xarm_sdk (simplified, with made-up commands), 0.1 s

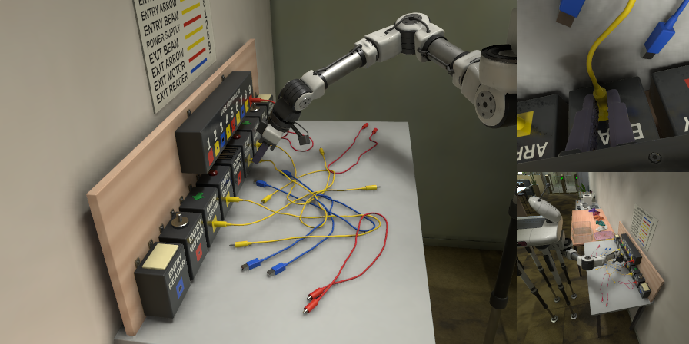R 836 -111 55, 54 -1 -84, 1 100 0, 12. Base. Camera 516 1052 643, 24 -85 -47, -97 -23 -8
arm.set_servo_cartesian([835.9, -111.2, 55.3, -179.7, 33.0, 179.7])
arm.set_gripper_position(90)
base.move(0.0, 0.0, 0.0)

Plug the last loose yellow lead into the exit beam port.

arm.set_servo_cartesian([843.1, -111.5, 55.2, -179.7, 33.7, 179.7])
arm.set_gripper_position(4)
